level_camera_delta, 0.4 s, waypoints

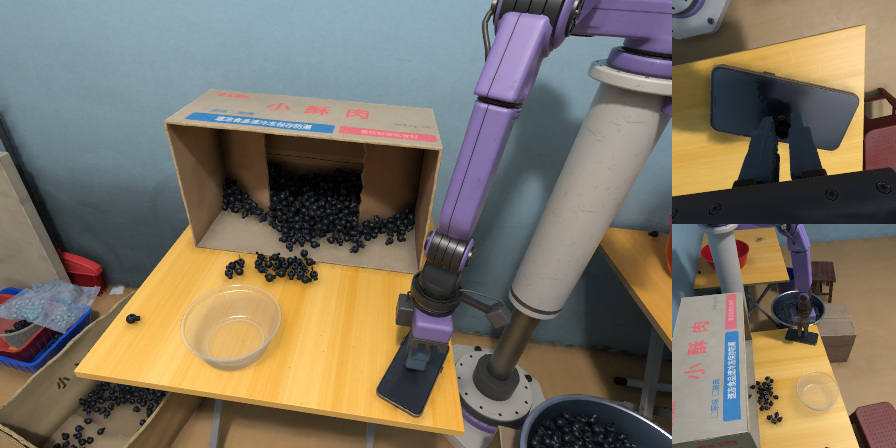R 154 507 371, -2 100 0, -14 -1 -99, 16. Camera 546, 3 57 82, 100 -5 0

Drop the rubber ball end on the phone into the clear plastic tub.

R434442512499488513495
